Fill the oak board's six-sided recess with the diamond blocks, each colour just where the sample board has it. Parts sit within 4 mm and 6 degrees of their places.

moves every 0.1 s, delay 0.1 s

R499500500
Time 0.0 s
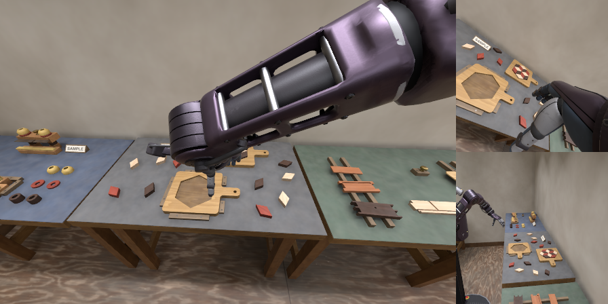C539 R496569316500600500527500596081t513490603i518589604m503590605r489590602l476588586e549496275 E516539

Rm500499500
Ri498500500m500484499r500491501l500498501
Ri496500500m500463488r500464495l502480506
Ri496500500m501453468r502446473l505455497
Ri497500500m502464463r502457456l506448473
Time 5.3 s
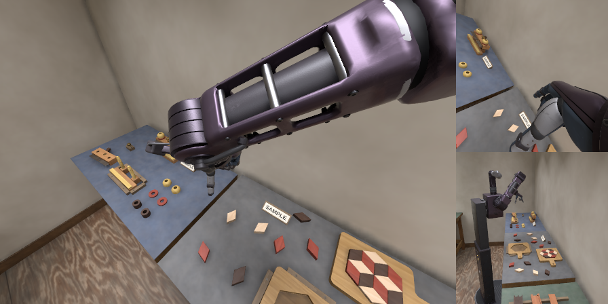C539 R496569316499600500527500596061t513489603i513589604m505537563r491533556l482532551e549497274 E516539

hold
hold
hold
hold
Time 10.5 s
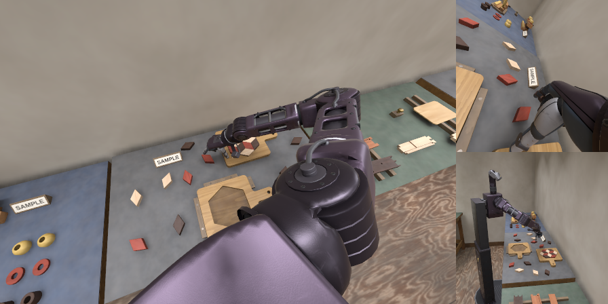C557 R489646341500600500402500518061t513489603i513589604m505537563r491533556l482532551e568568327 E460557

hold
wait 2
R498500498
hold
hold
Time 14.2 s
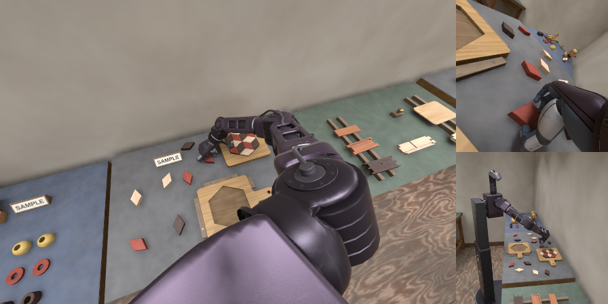C558 R477670350500600500412500452030t513510592i513568593m505537562r492534555l482533550e537589328 E460557

Rt500499500i500501500m501500500r500500501l501500500
Rt500497500m500500501r500500501l500500501
hold
hold
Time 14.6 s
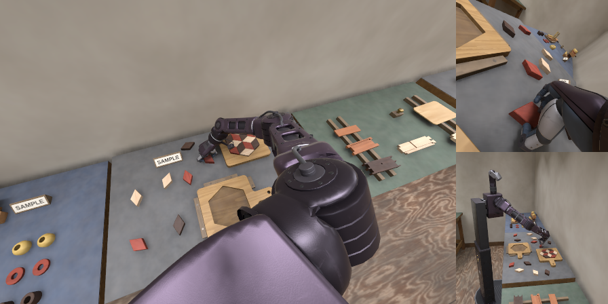C558 R477671350500600500412500452029t513511591i513568592m505537562r492534555l482533550e537589328 E460557

Rt500505500i500495500
Rt500505500i500496500
Ri500495500
Rt501504500i501495500
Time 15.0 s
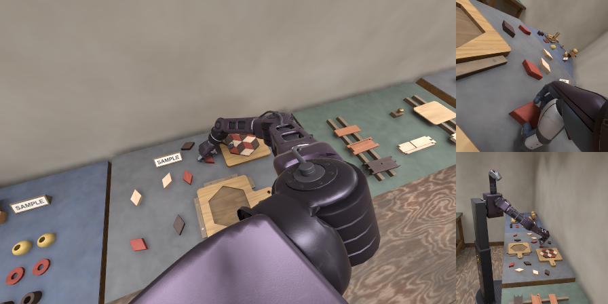C558 R477671350500600500412500452025t513514591i513565592m505537563r492534555l482533550e537589328 E460557

Ri501495500
Ri501495500
Rt500499499i500498499
Rt499502499i500496498m500500498r500500498l501500498
R500497499m500500497
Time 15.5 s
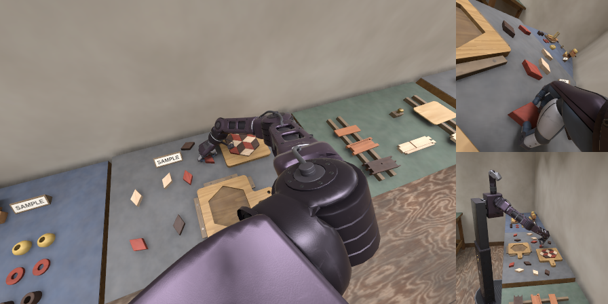C558 R477671350500600500412500452022t513514591i514561592m505537563r492534555l482533550e537589328 E460557

R500492498t500505499i500496499r500500497
R501486492500501500500t501505499i501494499m500500497l500500498
R503480482t501506498r500500498
R506478470499502500500i501492498m500500497r500500498l500500498e529479505
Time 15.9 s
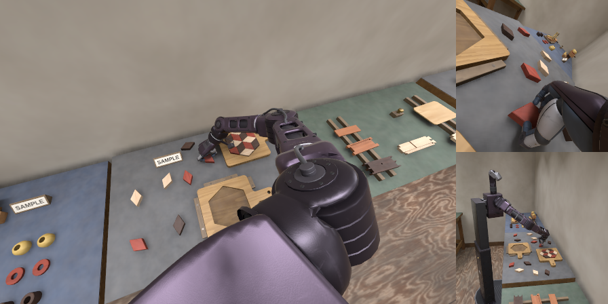C558 R477667348500600500412500453021t514515591i514561592m505537559r492534553l482533548e540587329 E460557

R509479459499503500500t500508498i501491497r500500498l501501498
R511483451498503499500
R511487447498503499500m500500498r500500498l500501498
R511490447498503500500
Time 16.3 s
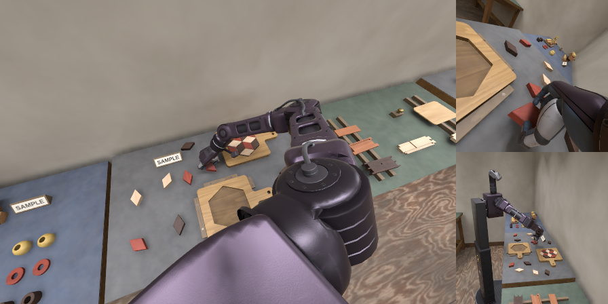C558 R481659332501600499410501456021t514516591i514561592m505537556r492534550l483534545e552579330 E460557

R511493446498503500500
R511496446498503499500m500500498r500501498l500501499
R510498446498503499500
R511500445498504499500
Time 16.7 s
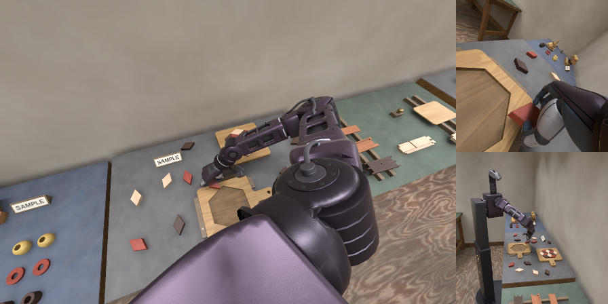C558 R486657311502600497408500460021t514516591i514561592m505537554r492534548l482534544e560576329 E460557

R511502447498504499500m500501499r500501499l500501499
R510503451498503500500
R508505456498503500500
R507506466
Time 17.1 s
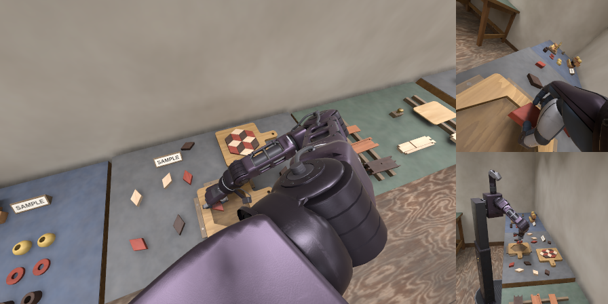C557 R491658290502600494407500465022t514516591i514561592m505538553r492535547l482536543e565582323 E460557

R504507477499502500500
R502506486
R500504493
R500503498
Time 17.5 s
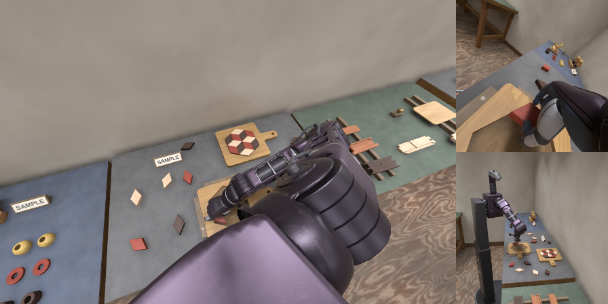C557 R493660281502600493406499467022t514516591i514561592m505538553r492535547l482536543e568587318 E460557

hold
hold
R499499499
hold
R499501499
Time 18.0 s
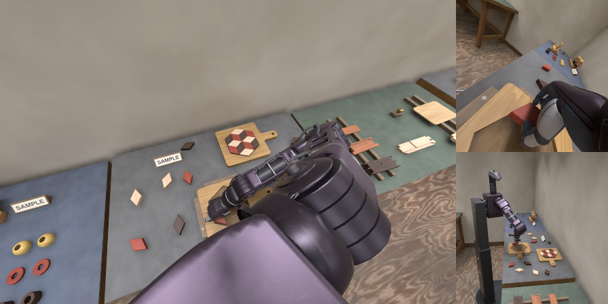C557 R493661281502600493406499467022t514516591i514561592m505538553r492535547l482536543e568588318 E460557

R499508500500500499500
R499514500500499499500
R498515500
R498513499
